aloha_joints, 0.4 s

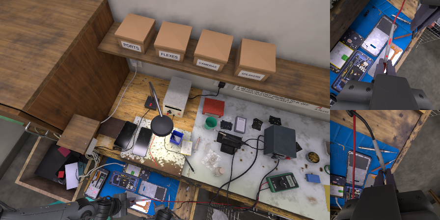R joints -13 14 -70 87 9 -64 143, 66 37 790, -4 11 -99, -99 -17 2, 11. L joints 34 49 -120 98 0 -16 24, 138 173 797, 0 -45 -89, -100 -4 1, 11. Torso joints 639. Base. Head -6 66. Camera 219 -6 1749, 41 -4 -91, -10 -99 0
[0.591, 0.858, -2.095, 1.704, 0.001, -0.278, 0.415, 0.12, -0.233, 0.237, -1.220, 1.517, 0.148, -1.120, 2.487, 0.12, 0.639, 0.000, 0.000, 0.000, -0.101, 1.151]

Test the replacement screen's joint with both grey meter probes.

[0.592, 0.859, -2.095, 1.703, 0.000, -0.272, 0.415, 0.00, -0.292, 0.302, -0.972, 1.558, -0.417, -1.096, 2.259, 0.00, 0.639, 0.000, 0.000, 0.000, -0.098, 1.149]
